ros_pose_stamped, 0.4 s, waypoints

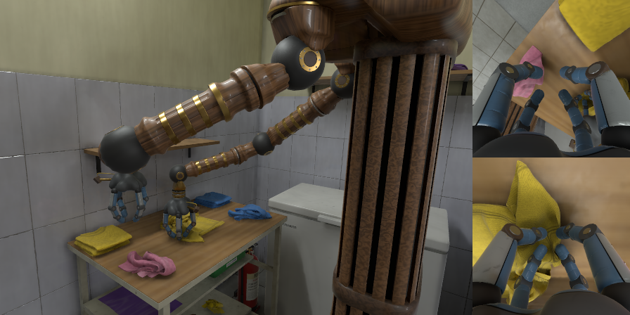R 691 64 22, 0 -1 -100, 72 70 0, 29, tips 0 -24 179, 25 0 179, 0 24 179, -25 0 179. L 712 298 179, -1 0 -100, 100 0 -1, 49, tips 0 34 179, 34 0 179, 0 -34 179, -34 0 179. Base. Camera -196 890 592, 57 -81 -17, -82 -58 3
right_pose: {position: {x: 0.6911, y: 0.0643, z: 0.0216}, orientation: {x: 0.388, y: 0.922, z: -0.003, w: 0.002}}
right_gripper: {position: 0.0288}
right_thumb: {thumb_x: 0.0000, thumb_y: -0.0242, thumb_z: 0.1791}
right_index: {index_x: 0.0253, index_y: 0.0002, index_z: 0.1791}
right_middle: {middle_x: 0.0005, middle_y: 0.0242, middle_z: 0.1793}
right_ring: {ring_x: -0.0252, ring_y: 0.0002, ring_z: 0.1791}
left_pose: {position: {x: 0.7120, y: 0.2980, z: 0.1786}, orientation: {x: -0.708, y: -0.707, z: 0.002, w: 0.003}}
left_gripper: {position: 0.0486}
left_thumb: {thumb_x: 0.0000, thumb_y: 0.0343, thumb_z: 0.1793}
left_index: {index_x: 0.0336, index_y: -0.0001, index_z: 0.1790}
left_middle: {middle_x: -0.0002, middle_y: -0.0339, middle_z: 0.1793}
left_ring: {ring_x: -0.0341, ring_y: 0.0002, ring_z: 0.1789}
base: {forward: 0.0000, left: 0.0000, turn_left: 0.000}

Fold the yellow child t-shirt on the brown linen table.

right_pose: {position: {x: 0.6908, y: 0.0635, z: 0.0203}, orientation: {x: 0.389, y: 0.921, z: -0.003, w: 0.002}}
right_gripper: {position: 0.0126}
right_thumb: {thumb_x: 0.0000, thumb_y: -0.0153, thumb_z: 0.1782}
right_index: {index_x: 0.0162, index_y: 0.0002, index_z: 0.1784}
right_middle: {middle_x: 0.0005, middle_y: 0.0150, middle_z: 0.1786}
right_ring: {ring_x: -0.0160, ring_y: 0.0002, ring_z: 0.1784}
left_pose: {position: {x: 0.7119, y: 0.2980, z: 0.1789}, orientation: {x: -0.708, y: -0.707, z: 0.002, w: 0.003}}
left_gripper: {position: 0.0479}
left_index: {index_x: 0.0337, index_y: -0.0001, index_z: 0.1792}
left_middle: {middle_x: -0.0002, middle_y: -0.0338, middle_z: 0.1793}
left_ring: {ring_x: -0.0333, ring_y: 0.0002, ring_z: 0.1783}
base: {forward: 0.0001, left: -0.0002, turn_left: 0.000}
